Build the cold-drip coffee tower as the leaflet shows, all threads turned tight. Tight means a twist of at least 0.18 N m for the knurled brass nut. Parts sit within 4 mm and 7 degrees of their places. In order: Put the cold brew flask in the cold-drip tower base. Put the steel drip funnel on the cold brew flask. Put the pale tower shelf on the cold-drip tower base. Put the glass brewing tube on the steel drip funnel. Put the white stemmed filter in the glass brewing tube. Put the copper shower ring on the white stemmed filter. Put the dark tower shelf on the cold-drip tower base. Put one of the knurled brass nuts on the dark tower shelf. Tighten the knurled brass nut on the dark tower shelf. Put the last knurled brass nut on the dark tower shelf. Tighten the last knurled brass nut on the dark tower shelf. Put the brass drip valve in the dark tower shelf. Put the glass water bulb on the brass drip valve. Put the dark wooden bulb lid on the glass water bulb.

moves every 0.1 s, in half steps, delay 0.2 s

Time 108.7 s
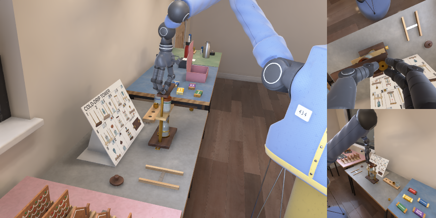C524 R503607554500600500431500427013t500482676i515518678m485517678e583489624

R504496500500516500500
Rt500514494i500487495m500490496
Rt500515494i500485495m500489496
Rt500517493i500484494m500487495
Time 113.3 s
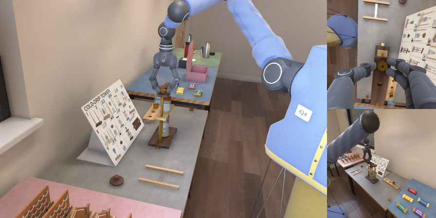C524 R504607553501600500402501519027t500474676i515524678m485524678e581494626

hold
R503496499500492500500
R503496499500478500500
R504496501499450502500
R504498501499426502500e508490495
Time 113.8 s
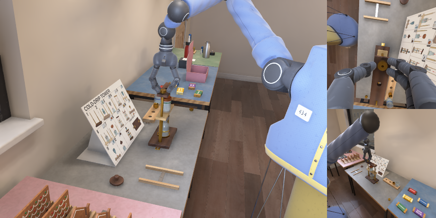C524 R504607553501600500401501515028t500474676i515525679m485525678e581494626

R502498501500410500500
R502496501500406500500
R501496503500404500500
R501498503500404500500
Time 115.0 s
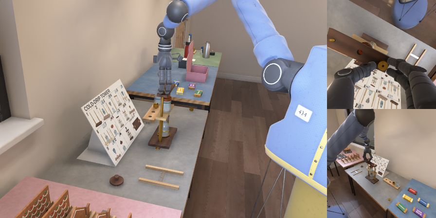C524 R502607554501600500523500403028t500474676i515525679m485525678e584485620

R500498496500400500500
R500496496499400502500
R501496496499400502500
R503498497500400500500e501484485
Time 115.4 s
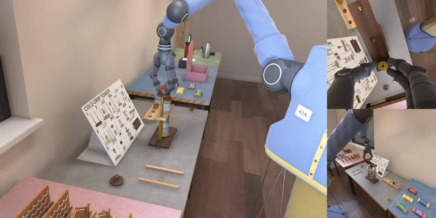C524 R502607554500600500582500443028t500474676i515525679m485525678e584481616

R504498495500400500500
R502496494498398499500
R503496497498400499500e503484486
R503498497500400500500
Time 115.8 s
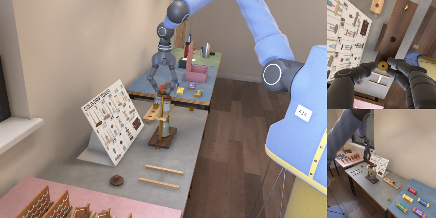C524 R502607553500600500599500514028t500474676i515525679m485525678e585477613

R506496496499398502500
R506496496497400501500
R507498498498400499500
R507498498500400500500e502484479
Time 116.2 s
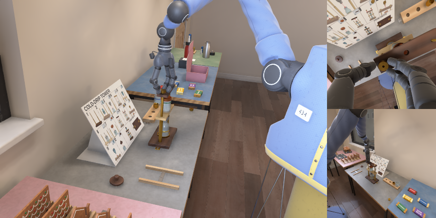C524 R502607552500600500564500577028t500474676i515525679m485525678e586473609

R505498498500398500500
R505496498499398502500
R506496500499400502500t500504500i500494499m500495500e502500501
R508496501500406500500e493532536
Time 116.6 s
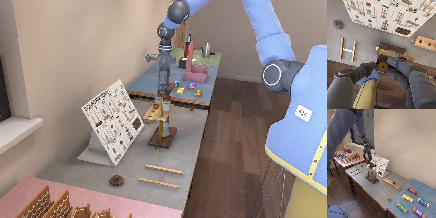C524 R503607552500600500496500600028t500474676i515525679m485525678e587469605

R506498500498420499500t500504500e489538541
R502498501498442499500t500504500i500499500m500499500
R503496499500470500500t500502499i500498499m500498499
R504496495502498501500t500510496i500492497m500492497
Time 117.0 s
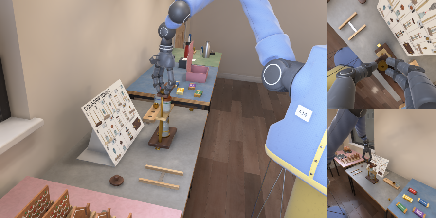C524 R503607553500600499435501576020t500478676i515520678m485520678e588473609

R503496497502524501500t500516493i500488495m500487495
R501498498500554500500t500513494i500489496
R501496498500578500500t500513495i500489496m500486495
R501496498500592500500
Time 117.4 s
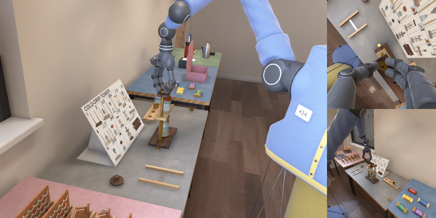C524 R503607553500600500447500585015t500482675i515518677m485520677e587473610

R499496497500596500500t500515494i500487496m500485495
R501496498500598500500t500518492i500486495m500483494
R501496498502600501500
R500496500502600501500i500485494m500482493
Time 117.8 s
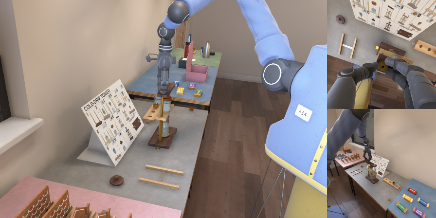C524 R503607553500600499513501599014t500482675i515518677m485519677e586477614

R500496500500598500500e492518514
R500496500500598500500
R500496500502598501500
R500496500502600501500i500486495m500483494
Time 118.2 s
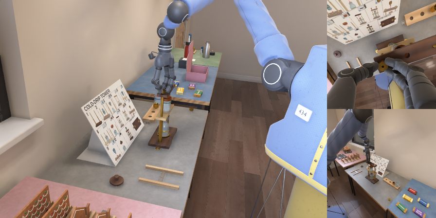C524 R502607553500600499569500573014t500482675i515518677m485519677e585480616

R500496500500600500500
R502496501500600500500
R502496501500598500500t500517493
R502496501502598501500e496518511
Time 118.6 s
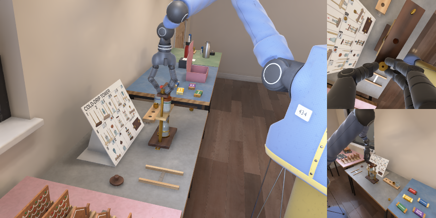C524 R502607553500600500600500508014t500482675i515518677m485519678e583484619

R502496501502600501500
R502496501502600501500t500516494m500484494
R502496501500600500500
R504496500500600500500
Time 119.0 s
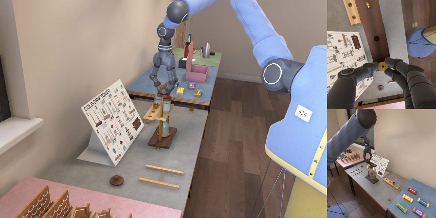C524 R502607554500600500580500440014t500482675i515518677m485519678e583488622

R504498500500600500500t500515493i500487495m500485494e495518513
R504496500502598501500t500514494i500488496m500486495
R504496500502600501500i500489496m500487495
R503498499500600500500t500513494
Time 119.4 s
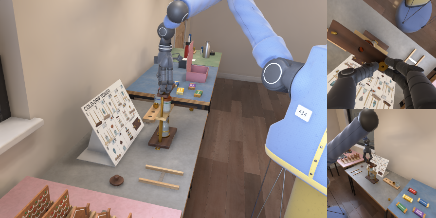C524 R503607554500600500520500402014t500482676i515517677m485519678e582491625

R503498499500598500500
R503496497500598500500i500490496
R503496497502600501500t500514494i500489496e496516511
R503498497502600501500
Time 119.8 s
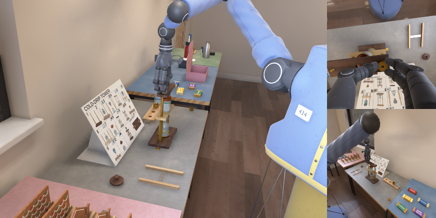C524 R503607554500600500450500413014t500481675i515517677m485519677e581495627

R503496497502598501500i500490496m500488495e497512507
R503496497500596500500t500506498i500496498m500495498e509480488
R503496497500588500500t500499500i500501500m500501500e512472485
R503496497500566500500t500498500i500502500m500502500
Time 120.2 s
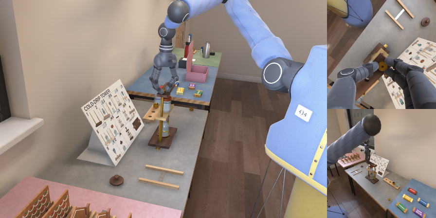C524 R504607554500600500403500475014t500481675i515517677m485518677e580496627

R503498499500542500500t500497500i500503500m500503500
R503498499500520500500t500497500i500503500
hold
hold
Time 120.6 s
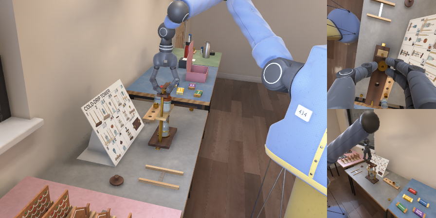C524 R504607553501600500400501509020t500478676i515520677m485521678e581494626

Rt500499500i500502500m500501500
Rt500499500i500502500m500502500
R503494499499494502500t500498501i500503501
R503492499499484502500
R504494500500460500500
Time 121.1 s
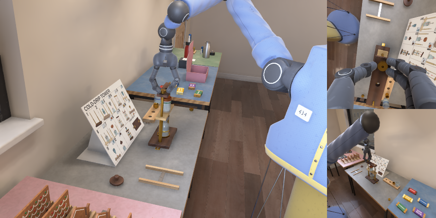C524 R504607553500600500400500509025t500476676i515523677m485524678e581494626

R504496501500436500500
R502496501500418500500e505486491
R502496501500410500500
R502498501500410500500t500505500i500495500m500493500
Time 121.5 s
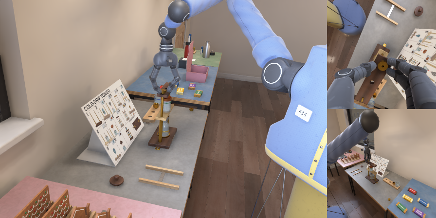C524 R504607554500600500405500467027t500474677i515524678m485524678e582492625

R501500503500416500500m500490500
R499498502500432500500t500505500i500495500m500495501
R501498498500456500500t500505500i500495500m500501500
R503498499500478500500t500501500i500499500m500499500
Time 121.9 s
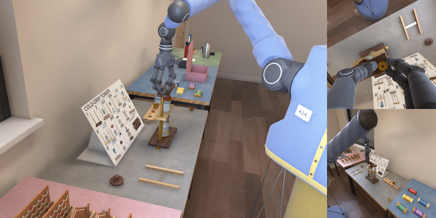C524 R503607554500600500436501423019t500478677i515521678m485519678e583490624

R504498500499496502500t500509496i500493497m500493497
R503496499499514502500t500517492i500487494m500485494e503504503
R503496497500528500500t500517492m500485494
R503496497500540500500t500515494i500488496m500487495
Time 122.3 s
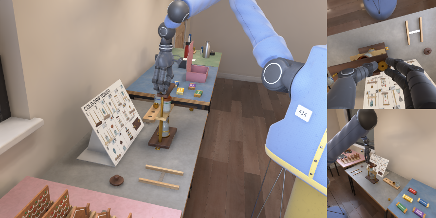C524 R503607554500600500447500415016t500480676i515519678m485518678e583489623

R503496497500548500500i500489496
R503496497500552500500t500517493i500488496m500485495
R503496497500552500500t500519492i500486495m500484494
R503494497500548500500t500517493i500488496m500485495
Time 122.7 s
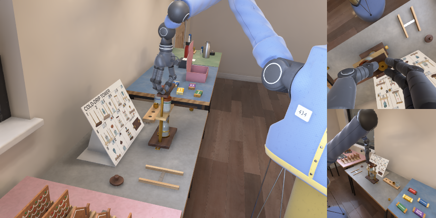C524 R503607554500600500421500439014t500481676i515518677m485517677e582491624

R503496497500542500500t500519492i500486495m500484494
R503496497500536500500t500515494i500490496m500487495
R503496497502532501500
R503496497502526501500e499502504
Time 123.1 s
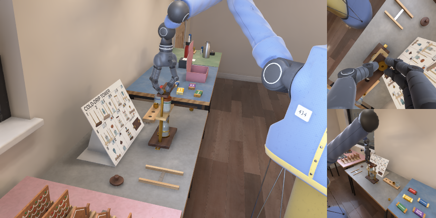C524 R504607554501600500407500464014t500481676i515518677m485517678e582492625

R503496497500522500500
R503496497500516500500
Rt500516494i500489496m500486495
Rt500518492i500487495m500485494
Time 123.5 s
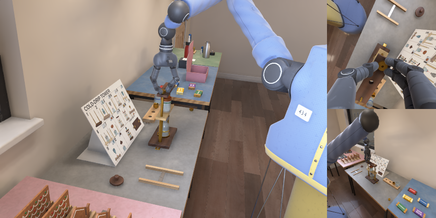C524 R504607553500600500401501483014t500481676i515518677m485517678e581493625

Rt500520491i500485494m500483493
Rt500521490m500482493
R503496497500506500500
R503496497500518500500i500485494
R503496497499524502500
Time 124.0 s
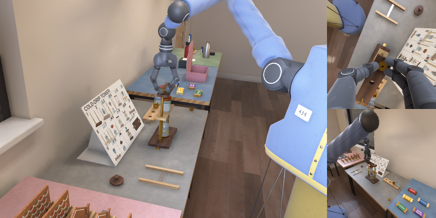C524 R504607553500600500401501485014t500481676i515518677m485517678e581493625

R503496497499526502500
R503494497500528500500
R503494497500526500500
R503496497500520500500
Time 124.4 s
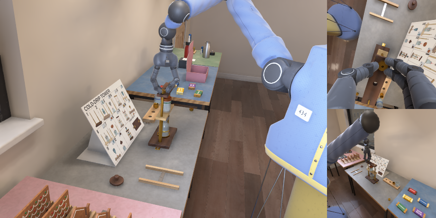C524 R504607553500600500400500502014t500481676i515518677m485517678e581494626

hold
hold
hold
R503494497500504500500
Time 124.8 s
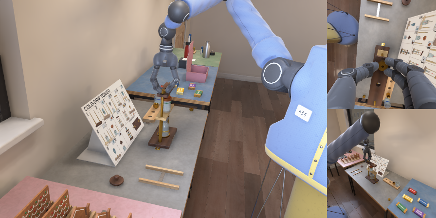C524 R504607553500600500401500513014t500481676i515518677m485518678e581495627

R503494497500510500500
R503496497500512500500
R503496497500510500500
R503494497500510500500
R503494497500510500500
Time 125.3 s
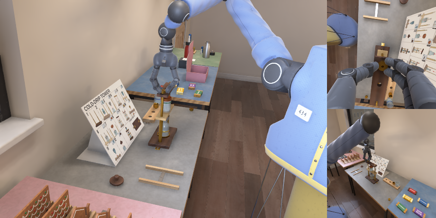C524 R504607553500600500402500519014t500482676i515518677m485518678e581495627

Re501502503
hold
hold
Rt500510496i500492497m500490496
